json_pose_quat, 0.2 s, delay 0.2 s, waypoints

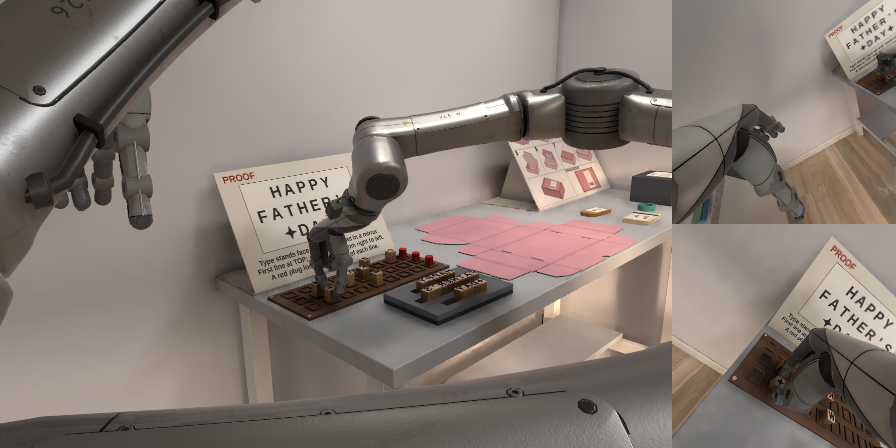R 781 -66 35, 0 0 -100, 100 -6 0, 8, tips 16 33 134, 17 68 136, 7 47 80, -11 44 71. L 585 336 280, 0 0 -100, -100 0 0, 104, tips 9 10 133, 25 -112 135, 6 -113 135, -11 -113 131. Base. Camera 142 495 364, 72 -65 -25, -68 -73 -5
{"right": {"position": [0.781, -0.066, 0.035], "rotation": [0.001, -0.727, -0.687, 0.000], "gripper": 0.008, "thumb": [0.016, 0.033, 0.134], "index": [0.017, 0.068, 0.136], "middle": [0.007, 0.047, 0.080], "ring": [-0.011, 0.044, 0.071]}, "left": {"position": [0.585, 0.336, 0.280], "rotation": [0.002, 0.707, -0.707, 0.000], "gripper": 0.104, "thumb": [0.009, 0.010, 0.133], "index": [0.025, -0.112, 0.135], "middle": [0.006, -0.113, 0.135], "ring": [-0.011, -0.113, 0.131]}, "base": [0.000, 0.000, 0.000]}

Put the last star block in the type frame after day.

{"right": {"position": [0.781, -0.066, 0.033], "rotation": [-0.001, -0.729, -0.684, -0.001], "gripper": 0.000, "thumb": [0.016, 0.038, 0.133], "index": [0.018, 0.061, 0.136], "middle": [0.006, 0.046, 0.079], "ring": [-0.011, 0.043, 0.071]}, "left": {"position": [0.584, 0.335, 0.280], "rotation": [0.001, 0.707, -0.707, 0.000]}}
